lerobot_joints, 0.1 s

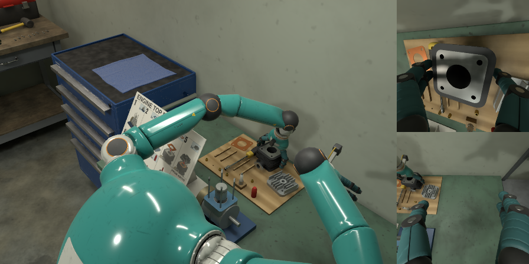R joints 32 123 30 131 -83 67 -30, 462 -253 306, 70 6 -72, 8 -100 0, 126, tips 0 -75 146, 12 74 147, -12 74 147. L joints 133 24 -124 48 -63 75 -51, 675 100 59, 15 31 -94, -5 -95 -32, 110, tips 0 64 145, 12 -63 147, -12 -63 147. Torso joints 381. Base. Camera -290 -567 1017, 52 61 -60, 76 -65 0
{"right_j1.pos": 32.0, "right_j2.pos": 122.6, "right_j3.pos": 29.6, "right_j4.pos": 131.0, "right_j5.pos": -82.8, "right_j6.pos": 66.9, "right_j7.pos": -29.6, "right_grip.pos": 100, "right_thumb_x.pos": 0.0, "right_thumb_y.pos": -75.0, "right_thumb_z.pos": 145.6, "right_index_x.pos": 11.5, "right_index_y.pos": 73.7, "right_index_z.pos": 146.7, "right_middle_x.pos": -11.5, "right_middle_y.pos": 73.7, "right_middle_z.pos": 146.7, "left_j1.pos": 133.0, "left_j2.pos": 24.0, "left_j3.pos": -124.2, "left_j4.pos": 47.8, "left_j5.pos": -62.9, "left_j6.pos": 75.1, "left_j7.pos": -51.3, "left_grip.pos": 88, "left_thumb_x.pos": 0.0, "left_thumb_y.pos": 64.4, "left_thumb_z.pos": 145.3, "left_index_x.pos": 11.5, "left_index_y.pos": -62.7, "left_index_z.pos": 146.8, "left_middle_x.pos": -11.5, "left_middle_y.pos": -63.5, "left_middle_z.pos": 146.7, "t1.pos": 381.1, "forward.pos": 0.0, "left.pos": 0.0, "turn_left.pos": 0.0}

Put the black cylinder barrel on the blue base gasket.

{"right_j1.pos": 32.0, "right_j2.pos": 122.6, "right_j3.pos": 29.6, "right_j4.pos": 131.0, "right_j5.pos": -82.8, "right_j6.pos": 66.9, "right_j7.pos": -29.6, "right_grip.pos": 100, "right_thumb_x.pos": 0.0, "right_thumb_y.pos": -74.9, "right_thumb_z.pos": 145.6, "right_index_x.pos": 11.5, "right_index_y.pos": 73.6, "right_index_z.pos": 146.8, "right_middle_x.pos": -11.5, "right_middle_y.pos": 73.6, "right_middle_z.pos": 146.7, "left_j1.pos": 133.0, "left_j2.pos": 24.0, "left_j3.pos": -124.2, "left_j4.pos": 47.7, "left_j5.pos": -62.9, "left_j6.pos": 75.1, "left_j7.pos": -51.3, "left_grip.pos": 79, "left_thumb_x.pos": 0.0, "left_thumb_y.pos": 58.6, "left_thumb_z.pos": 145.3, "left_index_x.pos": 11.5, "left_index_y.pos": -58.8, "left_index_z.pos": 146.8, "left_middle_x.pos": -11.5, "left_middle_y.pos": -57.7, "left_middle_z.pos": 146.7, "t1.pos": 381.1, "forward.pos": 0.1, "left.pos": 0.0, "turn_left.pos": 0.0}
